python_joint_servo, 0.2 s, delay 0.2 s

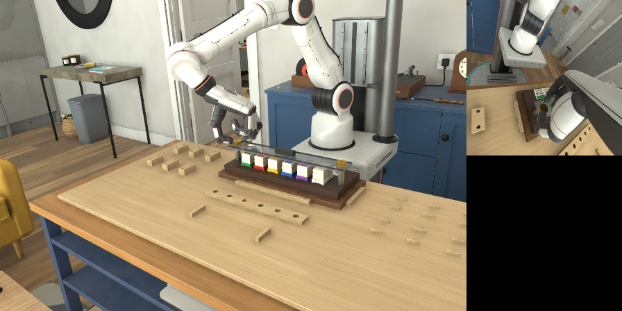R joints 17 23 87 -30 129 160, 498 -92 942, 0 0 -100, -71 71 0, 13, tips 24 42 155, 25 91 157, 9 62 104, -14 57 91, -31 56 83. Torso joints 407. Base. Camera 1372 618 1358, -71 -60 -37, -62 78 -7
arm.servo_j([0.304, 0.400, 1.522, -0.521, 2.257, 2.788])
arm.gripper.move(0.013)
arm.move_thumb(0.024, 0.042, 0.155)
arm.move_index(0.025, 0.091, 0.157)
arm.move_middle(0.009, 0.062, 0.104)
arm.move_ring(-0.014, 0.057, 0.091)
arm.move_little(-0.031, 0.056, 0.083)
torso.move(0.407)
base.move(0.000, 0.000, 0.000)

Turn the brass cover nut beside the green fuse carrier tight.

arm.servo_j([0.107, 0.386, 1.538, -0.986, 2.350, 2.090])
arm.move_thumb(0.024, 0.041, 0.155)
arm.move_index(0.025, 0.090, 0.156)
arm.move_middle(0.008, 0.062, 0.104)
arm.move_ring(-0.014, 0.057, 0.092)
arm.move_little(-0.030, 0.056, 0.084)
